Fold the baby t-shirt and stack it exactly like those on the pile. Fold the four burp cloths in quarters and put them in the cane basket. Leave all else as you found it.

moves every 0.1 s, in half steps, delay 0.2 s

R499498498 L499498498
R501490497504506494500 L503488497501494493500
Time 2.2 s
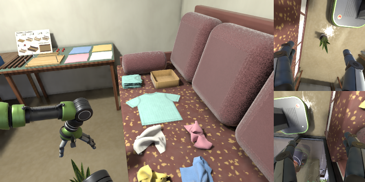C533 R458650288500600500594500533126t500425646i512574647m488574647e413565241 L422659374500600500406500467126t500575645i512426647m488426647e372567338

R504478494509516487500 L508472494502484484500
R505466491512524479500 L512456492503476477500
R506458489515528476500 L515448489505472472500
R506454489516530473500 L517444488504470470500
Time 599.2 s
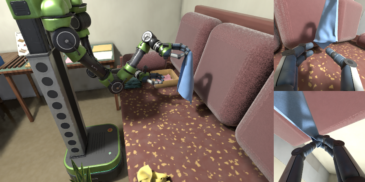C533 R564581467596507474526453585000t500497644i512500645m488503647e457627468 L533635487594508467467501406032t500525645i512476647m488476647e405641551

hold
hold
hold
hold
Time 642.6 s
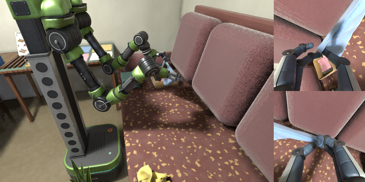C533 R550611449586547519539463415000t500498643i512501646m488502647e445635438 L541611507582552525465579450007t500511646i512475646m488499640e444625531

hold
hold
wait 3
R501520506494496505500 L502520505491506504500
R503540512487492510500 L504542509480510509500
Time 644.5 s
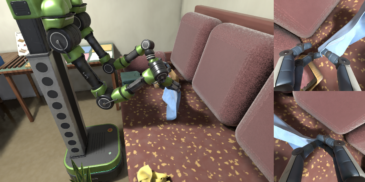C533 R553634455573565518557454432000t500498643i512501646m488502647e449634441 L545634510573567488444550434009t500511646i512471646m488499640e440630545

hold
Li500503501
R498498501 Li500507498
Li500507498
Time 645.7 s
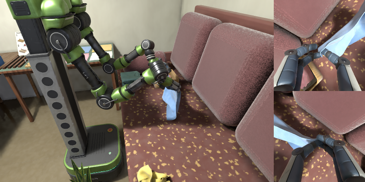C533 R553634455573565518557454432000t500498643i512501646m488502647e449634441 L545634510573567488444550434000t500511646i512488642m488499640e440630545

Li500505498
Li500505499
Li500505499
R502488505499500498500 L501488506501500497500i500511497
R508470512499500494500 L508470514501500493500i500509497
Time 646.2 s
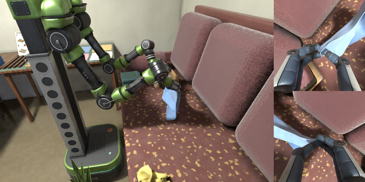C533 R553634455573565518557454432000t500498643i512501646m488502647e449634441 L545634510573567488444550434000t500511646i512494641m488499640e440630545

R515452518500500491500 L514452522502500490500
R517442523501502488500 L518442525501500488500
R520438524503502488500 L519440527501498488500
R520438524503500488500 L519438527501498487500
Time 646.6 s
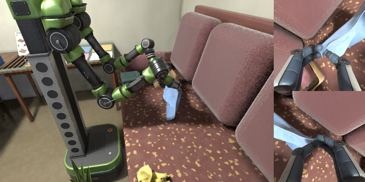C533 R555629456575563518556453432000t500498643i512501646m488502647e451633442 L546629512576564489446552434000t500512646i512501639m488500640e442629545

R523438527503500488500 L523438531501498488500
R531438534501500488500 L530440537501498488500
R538440540501500488500 L538440544502498490500
R544442544501500488500 L542442549500498491500
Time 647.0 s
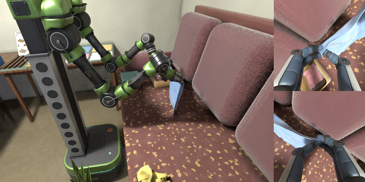C533 R559619460580558519552450431000t500498643i512501646m488502647e456631443 L550619516580559490450556434000t500512646i512501639m488500640e446627546

R537452538 L536452541500500491500
R522466525 L521468528
hold
R499492503
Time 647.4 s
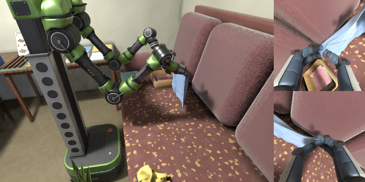C533 R566611467582553519550448430000t500498643i512501646m488502647e462627445 L557611523583555491453559434000t500512646i512501639m488500640e452623548

hold
hold
hold
hold
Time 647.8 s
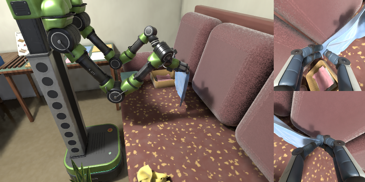C533 R566609467583553519549448430000t500498643i512501646m488502647e463626445 L557609524583555491454559434000t500512646i512501639m488500640e452623548

hold
hold
hold
hold
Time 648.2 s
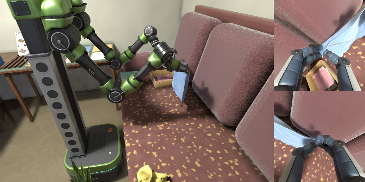C533 R566610467583553519549448430000t500498643i512501646m488502647e463627445 L557610524583555491454559434000t500512646i512501639m488500640e452623548

hold
hold
hold
hold
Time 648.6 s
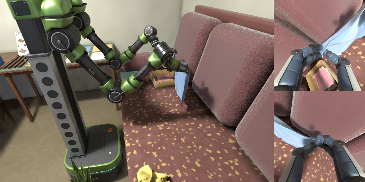C533 R566610467583553519549448430000t500498643i512501646m488502647e463627445 L557610524583555491454559434000t500512646i512501639m488500640e452623548

hold
hold
hold
hold
